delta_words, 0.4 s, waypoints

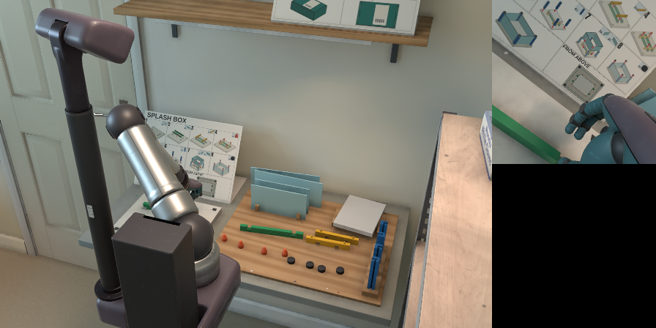R -221 1120 1537, 0 100 4, 32 -4 95, 30, tips 15 24 125, 24 69 125, 6 69 125, -10 41 66, -21 39 59. Base. Camera 1202, 0 53 85, 100 1 0

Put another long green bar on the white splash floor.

R right 174 near 51 tipnear 2 ccw 3 open 1t500500500i500500500m500500500l500500500 B500500500
